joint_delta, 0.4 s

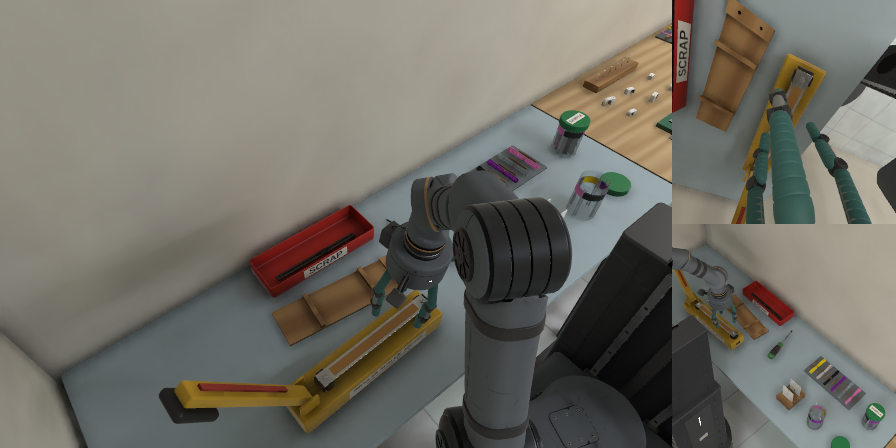R joints 22 98 13 121 -4 50 -27, 80 -345 124, 6 -11 -99, -92 38 -10, 76. Torso joints 704. Base. Camera 452 -4 924, -38 -54 -75, -80 60 -4

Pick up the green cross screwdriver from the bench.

R581559516494592474783500 B500500500
